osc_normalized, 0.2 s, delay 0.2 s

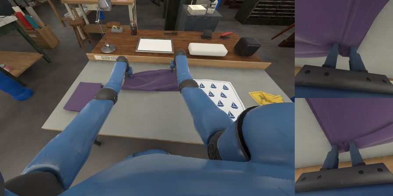R 789 -406 847, 36 -11 -93, 29 96 0, 32. L 793 16 847, 36 -11 -93, 28 96 0, 32. Base. Head -11 55. Camera 101 -14 1462, 56 -11 -82, -20 -98 0

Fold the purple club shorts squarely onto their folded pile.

[0.029, -0.017, 0.029, -0.005, -0.025, 0.000, 0.16, 0.038, -0.009, 0.034, -0.002, -0.010, 0.001, 0.15, 0.000, 0.000, 0.000, 0.000, 0.000]
